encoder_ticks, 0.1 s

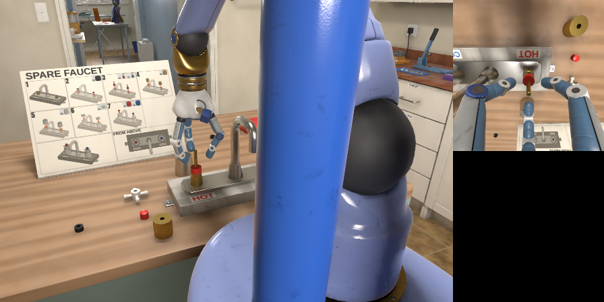R joints -4 26 8 111 -5 43 -47, 484 79 964, 1 0 -100, 48 88 1, 49, tips 0 -33 147, 28 16 147, -28 17 147. Torso joints 579. Base. Camera -218 254 1290, 86 -31 -41, -34 -94 -1
2002,2347,2138,3307,1989,2536,1516,49,0,-33,147,28,16,147,-28,17,147,579,0,0,2048

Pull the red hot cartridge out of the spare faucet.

2000,2356,2136,3312,1987,2520,1519,50,0,-33,147,28,16,147,-28,17,147,579,0,0,2048
